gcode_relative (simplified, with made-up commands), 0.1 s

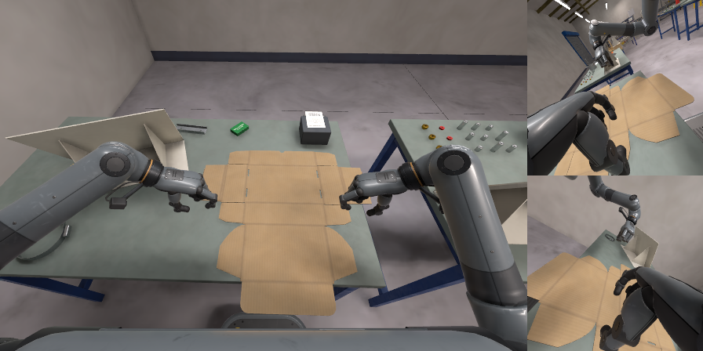R 401 -247 161, -8 16 -98, 22 97 14, 34, tips 17 8 119, 26 73 109, 6 44 75, -13 40 67. L 406 171 161, -9 -16 -98, -18 97 -14, 29, tips 17 -13 113, 26 -73 109, 6 -44 75, -13 -40 67. Base. Head 0 52. Camera 125 0 659, 61 0 -79, 0 -100 0

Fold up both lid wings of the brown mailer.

T1 G91 G1 X-11.4 Y-2.1 Z-18.8 A0.1 B0.7 C1.5 S24.9
T1 M100 (thumb) 0.1 2.5 0.2
T2 G91 G1 X-10.7 Y-6.4 Z-18.5 A-0.1 B0.6 C-1.5 S22.2
T2 M100 (thumb) 0.0 0.6 2.3
T2 M100 (index) 0.3 2.8 -0.7
